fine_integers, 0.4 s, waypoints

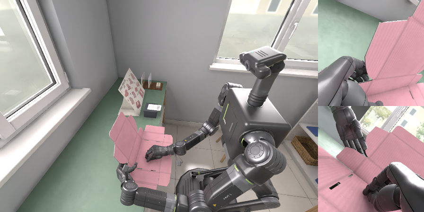R 488 46 752, 66 17 -74, 71 19 68, 0, tips 12 48 121, 23 48 125, 3 53 126, -13 47 122, -28 49 109. L 577 128 822, -23 -88 -42, -96 12 27, 51, tips 15 -13 124, 21 -80 126, 4 -79 125, -12 -81 122, -27 -83 109. Base. Camera 378 580 1611, 8 -79 -61, -99 -13 3
48768,4589,75249,15741,20318,7896,0,1214,4824,12054,2279,4830,12499,266,5269,12616,-1274,4712,12156,-2766,4887,10949,57673,12818,82193,14870,-14249,6452,5096,1509,-1310,12425,2117,-7954,12555,441,-7858,12460,-1234,-8124,12173,-2742,-8278,10901,0,0,0

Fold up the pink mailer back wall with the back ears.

48656,4669,74346,15822,20447,7808,0,1510,4767,12127,2165,4406,12330,369,4761,12421,-1250,4613,12108,-2758,4883,10949,55663,12857,82291,13529,-17442,6944,4846,1511,-1281,12429,2167,-7439,12524,441,-7940,12459,-1236,-8105,12171,-2740,-8272,10900,8,-7,-1
